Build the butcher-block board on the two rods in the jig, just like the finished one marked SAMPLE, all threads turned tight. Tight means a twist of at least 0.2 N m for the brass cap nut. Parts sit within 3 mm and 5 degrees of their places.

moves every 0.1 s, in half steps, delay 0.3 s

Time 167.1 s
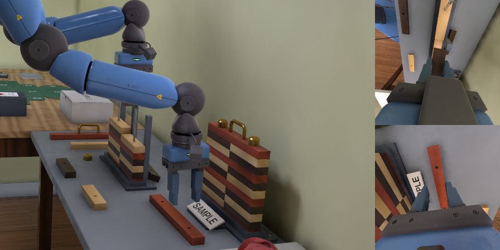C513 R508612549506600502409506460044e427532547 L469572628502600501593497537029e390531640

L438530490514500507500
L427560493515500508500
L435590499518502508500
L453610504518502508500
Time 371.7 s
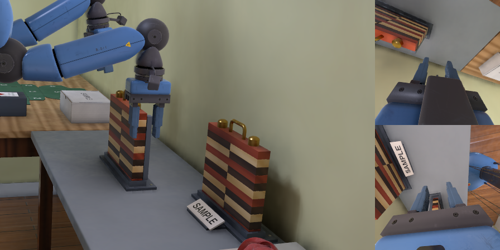C513 R482582568499600500407499464044e406541552 L443563683519598506448504585044e365542656

hold
hold
hold
hold
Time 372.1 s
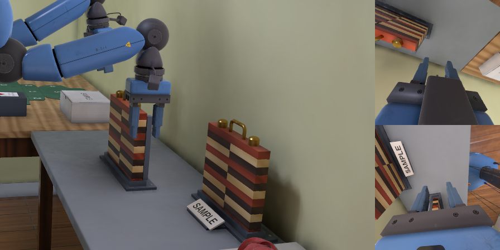C513 R482582568499600500407499464044e406541552 L443562684519598506448504585044e365542656

hold
hold
hold
hold
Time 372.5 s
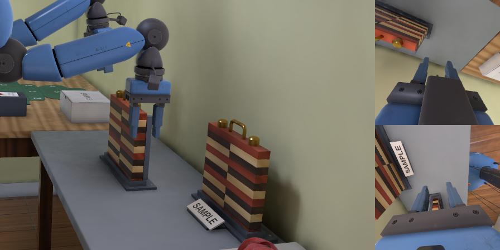C513 R482582568499600500407499464044e406541552 L443562684519598506448504585044e365542656

done
